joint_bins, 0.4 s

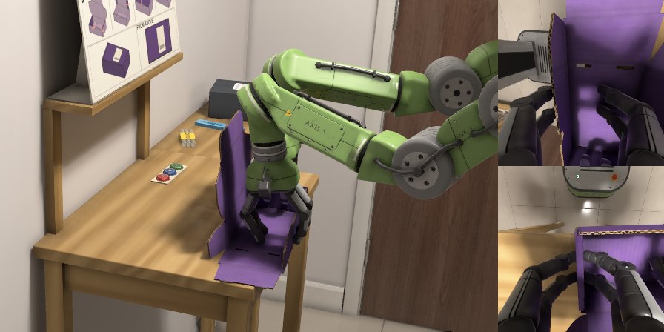R joints -14 -11 58 50 41 -120 -38, 491 -97 850, 0 0 -100, -5 100 0, 4, tips 18 -11 144, 18 9 143, -18 9 143, -18 -11 144. L joints -18 4 27 71 64 -144 -101, 452 47 843, -17 -6 -98, 98 4 -17, 48, tips 18 31 146, 18 -33 147, -18 -33 146, -18 33 147. Torso joints 763. Base. Camera 188 1383 1498, 22 -90 -36, -96 -26 6

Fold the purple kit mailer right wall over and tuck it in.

111 86 131 184 77 167 124 0 128 126 129 128 131 129 128 131 129 128 124 130 128 128 128 128 128 128 128 110 129 127 128 128 128 128 128 128 128 128 128 128 128 128 128 128
